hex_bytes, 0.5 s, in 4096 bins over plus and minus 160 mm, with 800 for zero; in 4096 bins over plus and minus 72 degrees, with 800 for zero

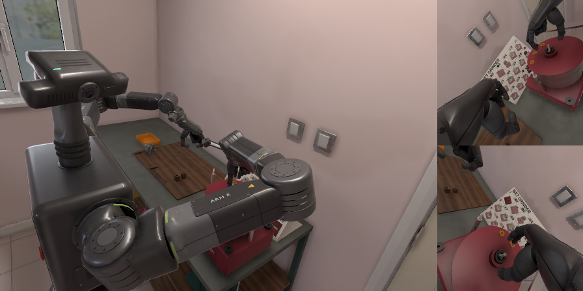R 101 510 782, 0 100 0, 41 0 91, 64, tips 15 7 125, 24 86 125, 7 86 125, -10 41 66, -21 39 59. L -74 478 962, 0 100 0, -99 0 -14, 16, tips 17 -25 107, 17 -69 108, 6 -44 74, -10 -40 66, -22 -39 59. Base. Camera 812, 4 43 90, 100 -8 0

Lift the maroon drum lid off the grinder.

8018009B08008008005628008008008008008008008008008008008008008008007FB804801800800800D42800800800800800800800800800800800800800800800800800800
